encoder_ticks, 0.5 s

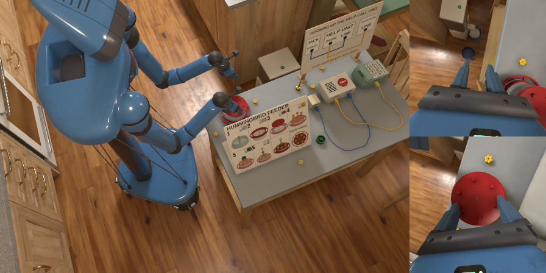R joints -21 9 114 8 -99 164, 508 -15 96, 33 28 -90, 65 -76 0, 85. L joints -9 10 113 -10 -96 -162, 562 179 95, 45 10 -89, 22 -98 0, 38. Torso joints 641. Base. Camera 297 -891 1690, 2 42 -91, 98 -20 -7
1806,2152,3348,2143,926,3914,85,1949,2157,3331,1938,954,204,38,641,0,0,2048

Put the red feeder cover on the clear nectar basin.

1806,2132,3321,2142,973,3908,75,1949,2157,3331,1938,954,204,38,641,0,0,2048
